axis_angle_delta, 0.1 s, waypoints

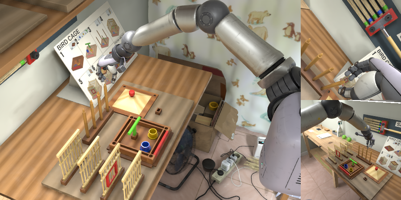R 636 -359 220, 0 -1 -100, 99 -17 0, 25, tips 13 20 105, 20 57 106, 5 58 106, -8 34 55. Base. Camera 278 583 1019, 15 -73 -67, -98 -21 0

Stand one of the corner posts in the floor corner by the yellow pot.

position: 2.3 -1.7 -6.0; rotation: -0.03 -0.17 0.99 1.5; gripper: 2.4; thumb: 0.0 0.0 0.0; index: 0.0 0.0 0.0; middle: 0.0 0.0 0.0; ring: 0.0 0.0 0.0
base: 0.0 0.0 0.0
